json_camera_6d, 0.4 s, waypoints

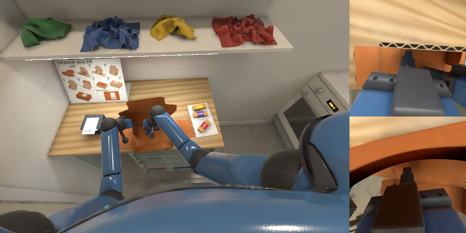R -168 101 887, -37 54 76, 91 5 41, 0. L -264 48 875, 17 2 99, 97 -17 -16, 0. Base. Camera 854, 0 -53 -85
{"right": {"position": [-0.168, 0.101, 0.887], "rotation": [-0.181, -0.838, 0.514, 0.912, 0.052, 0.406], "gripper": 0.000}, "left": {"position": [-0.264, 0.048, 0.875], "rotation": [-0.162, -0.985, 0.051, 0.972, -0.169, -0.163], "gripper": 0.000}, "base": [0.000, 0.000, 0.000]}

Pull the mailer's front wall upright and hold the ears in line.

{"right": {"position": [-0.091, 0.097, 0.834], "rotation": [-0.175, -0.870, 0.461, 0.957, -0.040, 0.288], "gripper": 0.000}, "left": {"position": [-0.263, 0.052, 0.880], "rotation": [-0.162, -0.985, 0.064, 0.972, -0.170, -0.159], "gripper": 0.000}, "base": [0.000, 0.000, 0.001]}
